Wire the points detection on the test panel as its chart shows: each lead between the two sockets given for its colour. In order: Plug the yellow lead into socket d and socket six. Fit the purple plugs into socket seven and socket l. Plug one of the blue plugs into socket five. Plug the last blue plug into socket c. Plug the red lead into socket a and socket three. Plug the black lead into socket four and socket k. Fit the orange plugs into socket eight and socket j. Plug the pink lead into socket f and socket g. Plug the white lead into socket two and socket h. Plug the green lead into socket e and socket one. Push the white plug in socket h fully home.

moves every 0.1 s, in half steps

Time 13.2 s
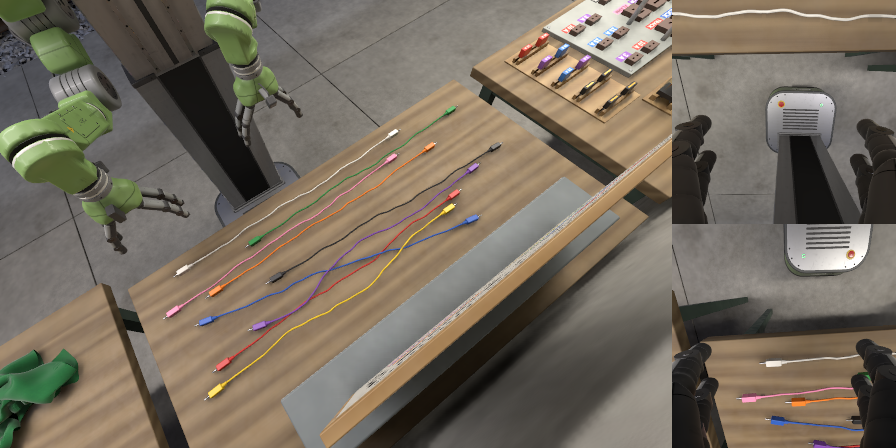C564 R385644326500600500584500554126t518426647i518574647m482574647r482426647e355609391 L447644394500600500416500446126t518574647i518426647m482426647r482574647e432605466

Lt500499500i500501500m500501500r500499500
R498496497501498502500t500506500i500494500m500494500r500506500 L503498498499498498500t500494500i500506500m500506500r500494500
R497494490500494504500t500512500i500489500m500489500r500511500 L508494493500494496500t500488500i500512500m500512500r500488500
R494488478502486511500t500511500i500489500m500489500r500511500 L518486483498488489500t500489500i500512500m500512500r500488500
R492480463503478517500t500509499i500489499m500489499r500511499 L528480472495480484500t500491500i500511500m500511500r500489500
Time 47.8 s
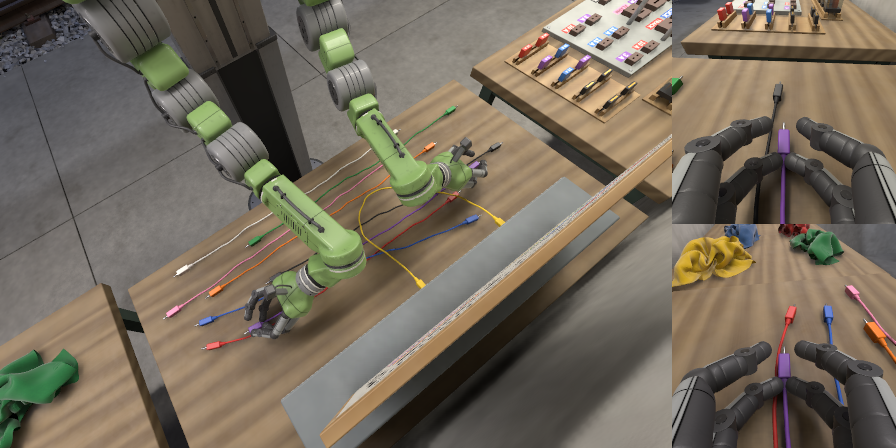C564 R444668277424550459453500588020t518482646i518518646m482509644r482491644e438626358 L572668371570550551559500419020t518518647i518482647m482492645r482509645e497634411

R472424535 L475424533
R457424558500498500500 L458426555500502500500
R443438573499498503500 L445440572502504499500
R432454582499494503500 L437454581502506499500
R430464578500490504500 L434464578502510499500
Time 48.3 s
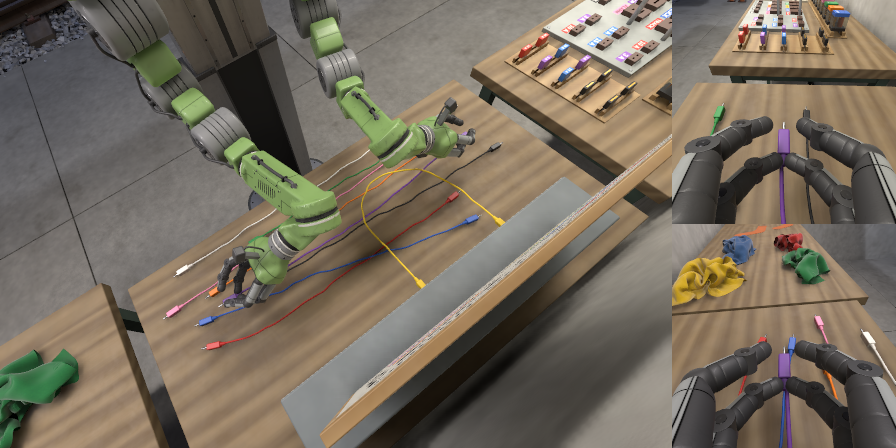C564 R432652291426550456449500586020t518482646i518518646m482509644r482491644e424628373 L561652384572551548556499417020t518518647i518482647m482492645r482509645e490636425

R441468553501480506500 L442470551502518499500
R458470523501470506500 L454470516502528499500
R481474491501464506500 L469472479502534499500
R499478470501462506500 L481476456502534499500
R513480460501462506500 L488482440500534500500
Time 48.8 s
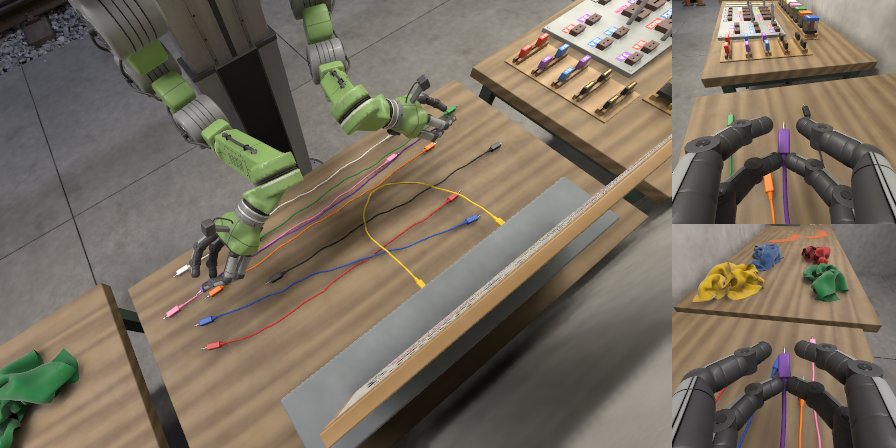C564 R424645295438548438429497570020t518482646i518518646m482509644r482491644e410631386 L551645386582550529534499406020t518518647i518482647m482492645r482509645e483638438

R521482457501462506500 L488482433500536500500
R525484460501462506500 L483484431500536500500
R526484466500460504500 L477486433500536500500
R529488471500460504500 L473486430500538500500
R532490476500460504500 L470490429500538500500
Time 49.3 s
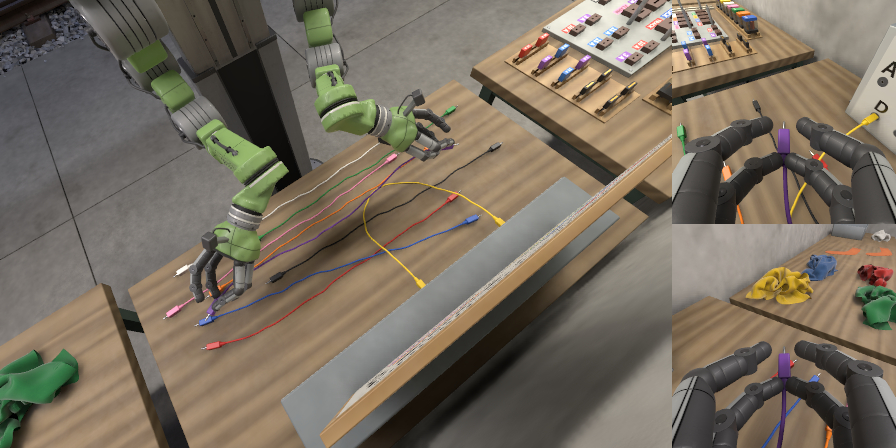C564 R431641284459547422410492542020t518482646i518518646m482509644r482491644e407633388 L546641367587550503503500400020t518518647i518482647m482492645r482509645e481639436

R534492480500460504500 L466492430500538500500
R535494481500460504500 L463494429498536501500
R538496485500460504500 L460494428498536501500
R542496489501460506500 L456496426500538500500
R543496494501460506500 L452498426500538500500
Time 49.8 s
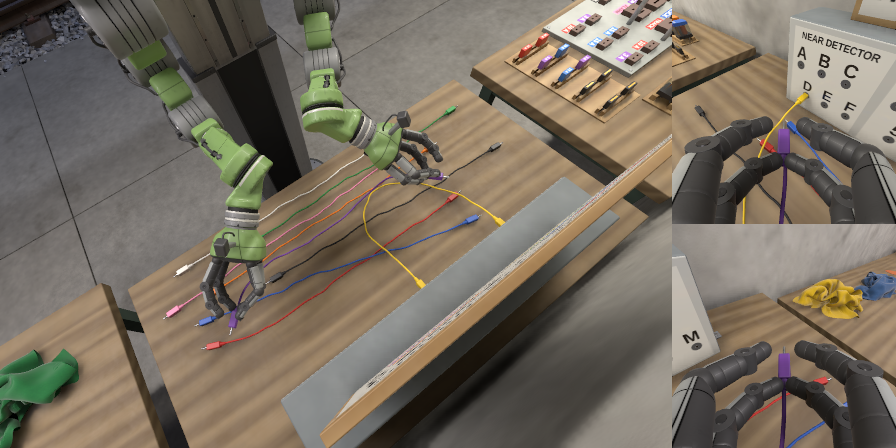C564 R442640279486546413401487509020t518482646i518518646m482509644r482491644e404634391 L537639347583550475471500404020t518518647i518482647m482492645r482509645e480639433

R545496494500460504500 L450500427498538501500
R546498496502460503500 L450500427498538501500
R547500498502462503500 L448500424498538501500
R551500500500462504500 L447500422500538500500
R555500498500460504500 L448500419500536500500
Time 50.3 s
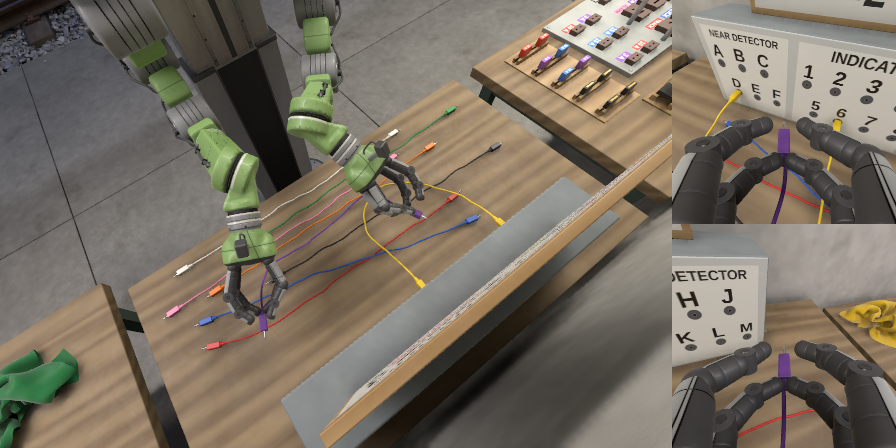C564 R455640278514548413405483475020t518482646i518518646m482509644r482491644e403634391 L524639326571550450442500418020t518518647i518482647m482492645r482509645e479639428

R558500496500460504500 L448502415498538501500
R560502492502462503500 L451504413498538501500
R565508480502464503500 L464508407500534500500
R565516469502470503500 L480518407500528500500
R552542467501480502500 L499544427498520501500
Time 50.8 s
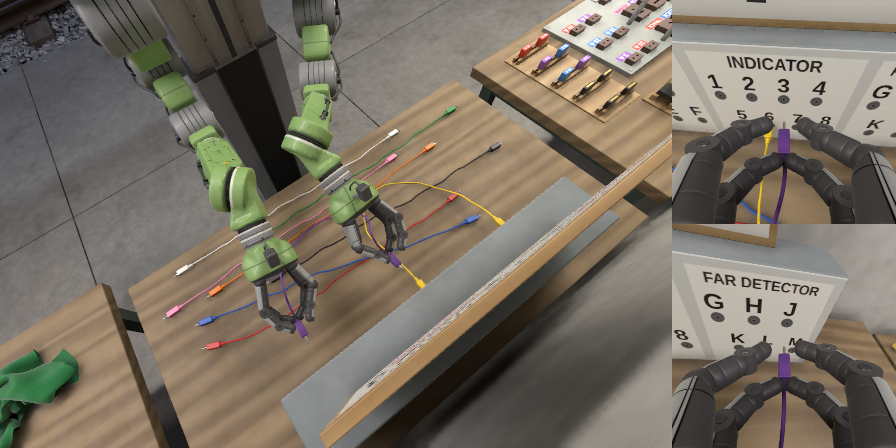C564 R472642273539550422418480446020t518482646i518518646m482509644r482491644e407633384 L513641302554550432421501438020t518518647i518482647m482492645r482509645e479637417

R537566472501490502500 L509568453
R520578483 L513578479
R509568492 L511570491
R503552498 L506554499
R502532499 L504534500
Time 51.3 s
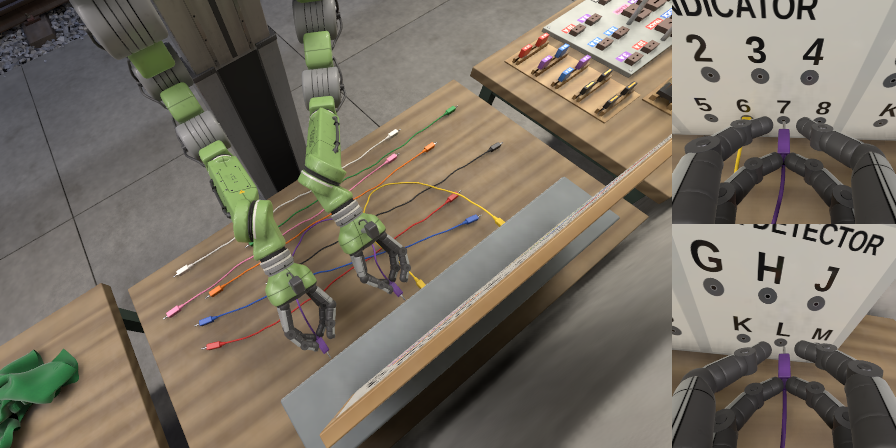C564 R478658268542550424421479443020t518482646i518518646m482509644r482491644e410637380 L515658295550550430419500442020t518518647i518482647m482492645r482509645e480639415

R502514499 L503516501
R501504502
hold
hold
L499498503
hold
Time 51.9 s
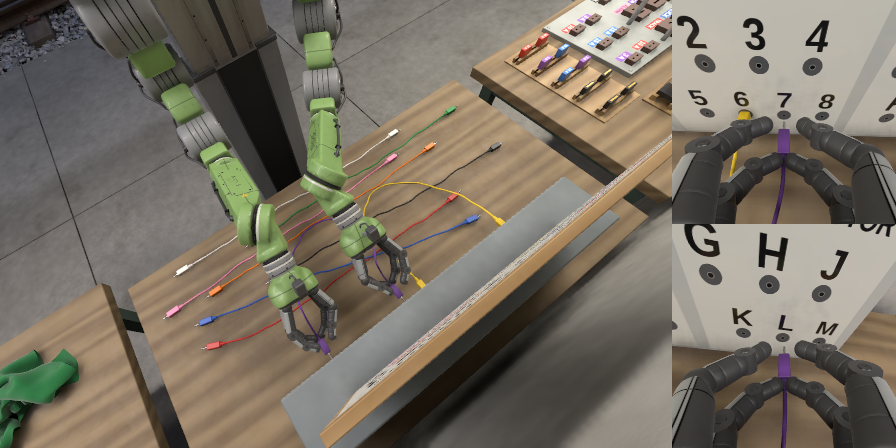C564 R478661268542550424421479443020t518482646i518518646m482509644r482491644e410638380 L515660294550550430419500442020t518518647i518482647m482492645r482509645e480640415

hold
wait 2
R504496500 L503498498503500501500
R509496495 L508496493504500502500
R512496488 L512496488505500504500
R512498486 L512498486505500504500
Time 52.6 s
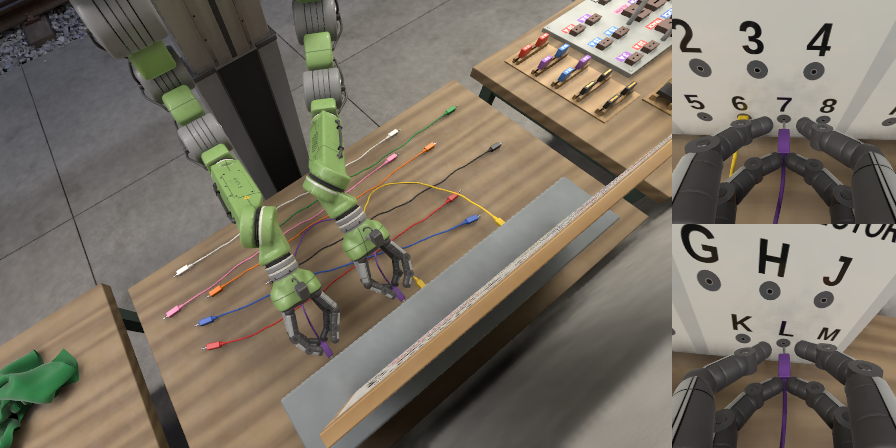C564 R480660266541550424421479443020t518482646i518518646m482509644r482491644e411637378 L517660292549553431419500442020t518518647i518482647m482492645r482509645e481638413

R513498487 L511498487504500502500
R511498491 L508496490
L504498495
R503498498 L503498498
hold
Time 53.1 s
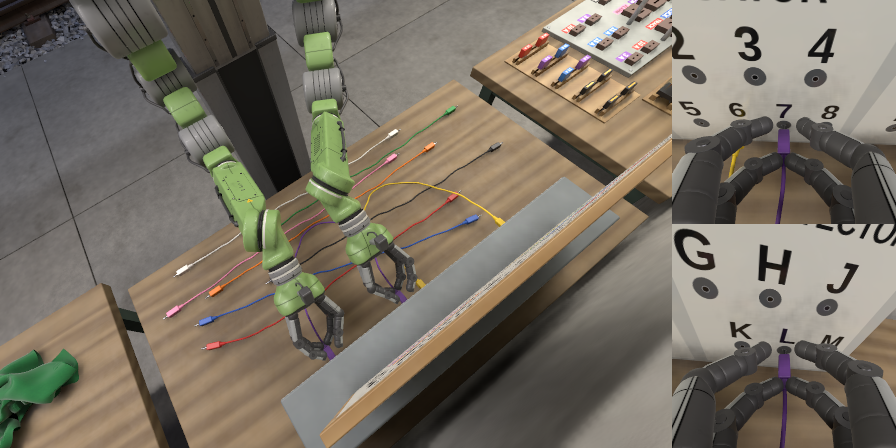C564 R481660265541550424421479443020t518482646i518518646m482509644r482491644e413637376 L518660291549554432419500442020t518518647i518482647m482492645r482509645e482636409

hold
R508498490 L510500489
R515500482 L515500482500500500500
R518500475 L519500477
R520498474 L521500476
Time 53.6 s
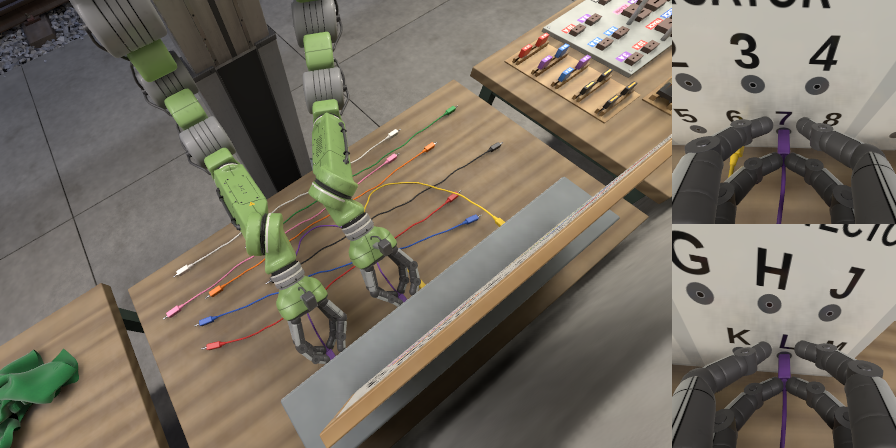C564 R482661263541551425421479443020t518482646i518518646m482509644r482491644e414636374 L519660288549555432419500442020t518518647i518482647m482491644r482508644e482635407

R520500474 L520502474
R521498473 L521500473
L521500473
R518498475 L519500477
R509496488 L510500489
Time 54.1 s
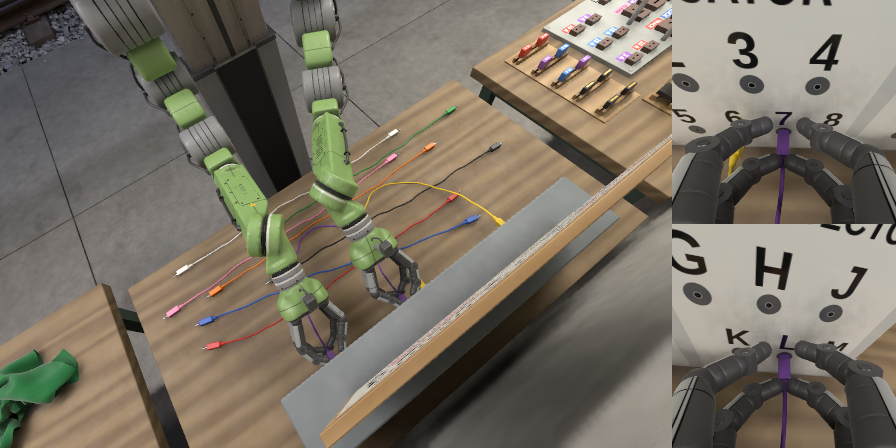C564 R483661262541552425421480443020t518482646i518518646m482509643r482491643e416635372 L519661288548556433419501442020t518518647i518482647m482491644r482508644e483634405

R500496500 L501498502
R499496503 L500498504
hold
hold
hold
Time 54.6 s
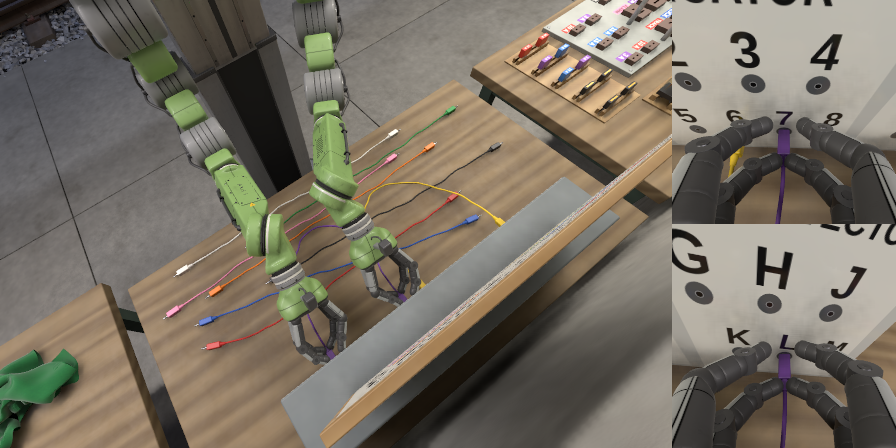C564 R483661263541551424421479443020t518482646i518518646m482509644r482491644e414636374 L519660289549555432419500442020t518518647i518482647m482491644r482509644e482635407

Rm500491496r500509496 Lm500509496r500491496
R501496502m500500499r500501500 L501498502m500499500r500499500
R494494510t500501500m500501500r500499500e493494511 L495496512t500501500i500499500r500501500e500502500
R482490525 L487492526m500498500
R458484543499506498500 L478484550499496498500i500499500r500501500
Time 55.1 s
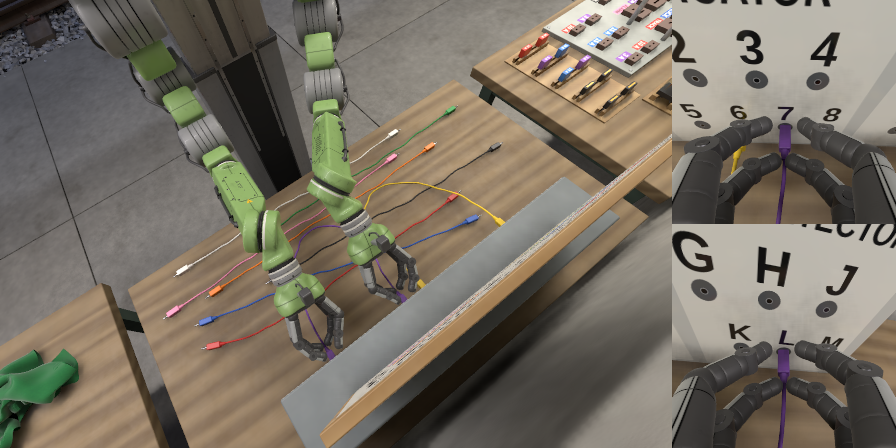C564 R480660265541550424421479443019t518482646i518518646m482510644r482491644e413635376 L518660291549555432419500442022t518519647i518481647m482490644r482509644e482636410

R435476555499512498500m500505501r500495501 L474476571500490500500t500499500i500501500m500495501r500505501
R418464550498522497500m500506502r500494502 L487464577500484500500i500501500m500494502r500507502
R412458536498530497500m500507502r500493502 L506458573499478498500m500494502r500507502
R417458516498536497500t500499500m500505502 L524458560499472498500
R420462503498540497500r500497501 L536462549499470498500m500497501
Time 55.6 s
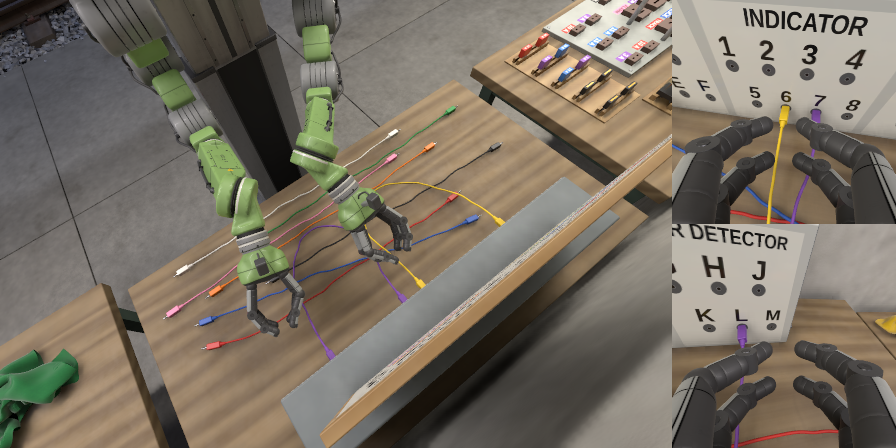C564 R459650274525548416409482463019t518482646i518518646m482517646r482484646e403636390 L518651309560554441430500429020t518518647i518482647m482484646r482517646e479639420

R426468497498540497500 L542468540500470500500r500502500
R430472495498540497500 L544474539502470499500
R431478494498540497500 L543476537501470497500
R434480495497540495500r500499500 L541482538499470498500
R439486494497540495500 L542486536499470498500
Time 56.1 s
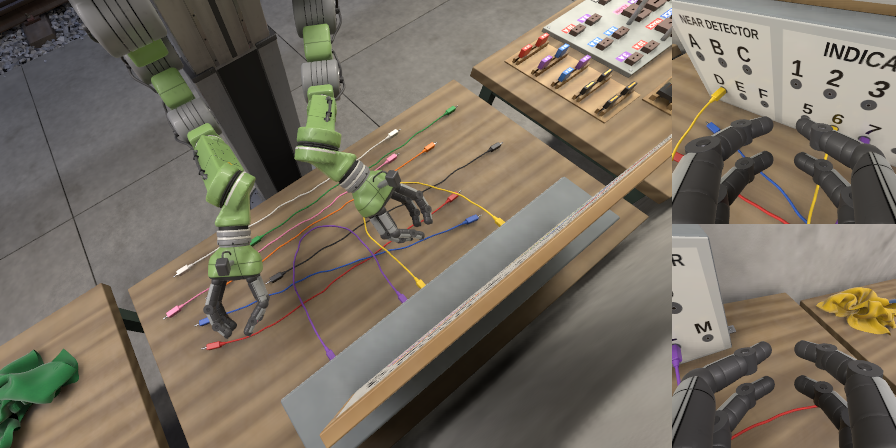C564 R441645272497546411401485495020t518482646i518518646m482517646r482482646e403636391 L529645319574553458450500413020t518518647i518482647m482482647r482518646e480637418

R441490495498540497500 L541488534499470498500
R444492496500540496500 L542490531501472497500
R447492496500540496500 L540494532502472499500
R452494498498540497500 L539496531500472500500
R456494500498540497500 L538496529499470498500
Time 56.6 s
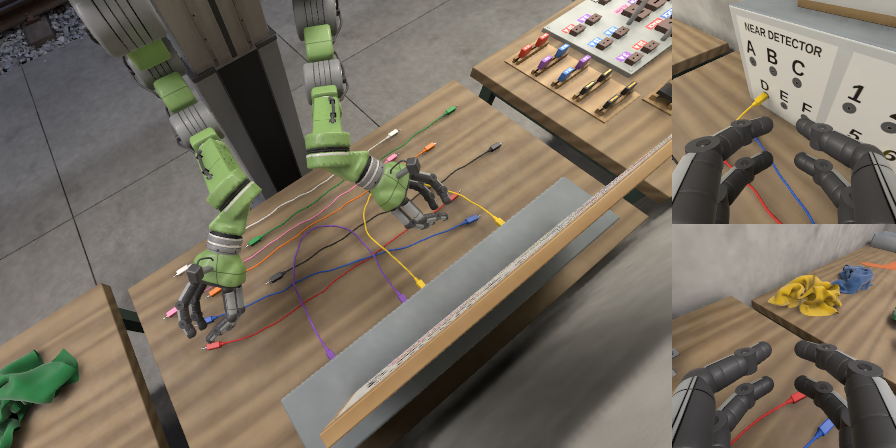C564 R427644271469546417405489529020t518482646i518518646m482517646r482482646e405635387 L540644327582552478473501404020t518518647i518482647m482482647r482518646e482634415

R458496504498540497500 L538498529499470498500
R462498506498540497500 L534498526499472498500
R467502508498538497500 L533502525500472500500
R471502510498538497500 L534504522500472500500
R474506511500538496500 L533506520499472498500
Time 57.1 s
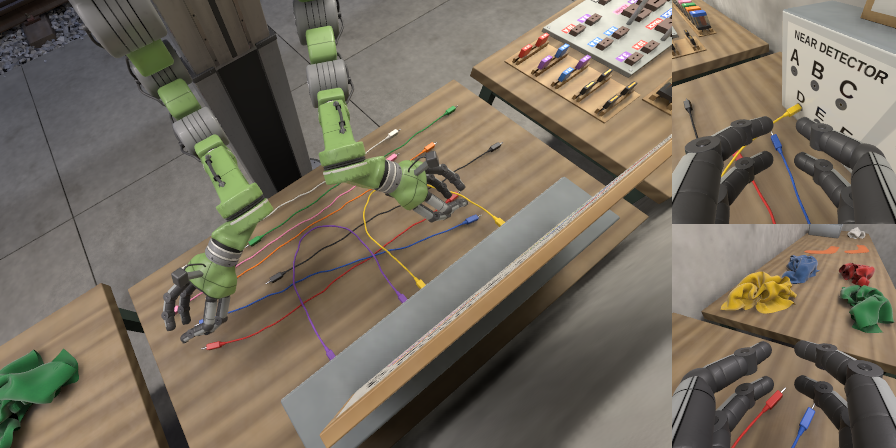C564 R417644273445546431420493559020t518482646i518518646m482517646r482482646e410633380 L549644333586552499498500400020t518518647i518482647m482482647r482518646e485631409

R478508513499538494500 L532508518501472497500
R481514516497538495500 L532512516500470500500
R487518517498538497500 L532518511500472500500
R491524519500538496500 L531524505499472498500
R495530519500538496500 L531532501499472498500
